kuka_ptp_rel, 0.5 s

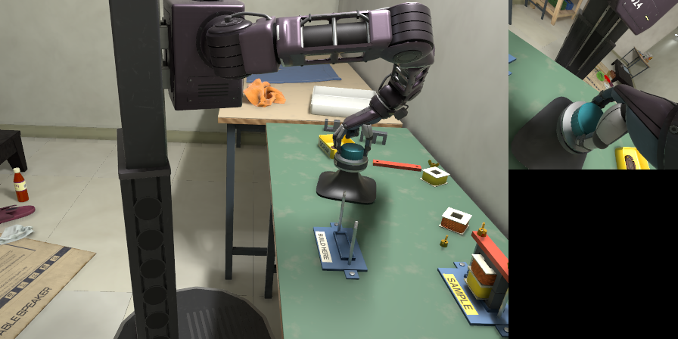R joints 103 27 -131 91 -35 66 63, 406 -83 909, -1 0 -100, -88 48 1, 50, tips 13 7 105, 20 70 105, 5 70 105, -9 36 47, -18 35 43. Torso joints 674. Base. Camera -135 -960 1338, 27 85 -44, 96 -29 4

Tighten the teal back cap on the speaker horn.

PTP_REL {A1 -0.07, A2 -2.50, A3 0.84, A4 -1.68, A5 -2.02, A6 5.20, A7 -5.76}
GRIP(66.2)
SET_thumb({thumb_x -0.2, thumb_y -23.2, thumb_z 1.0})
SET_index({index_x 1.2, index_y 15.3, index_z 0.1})
SET_middle({middle_x 0.0, middle_y 17.4, middle_z 1.3})
SET_little({little_x -0.3, little_y -2.1, little_z 1.9})
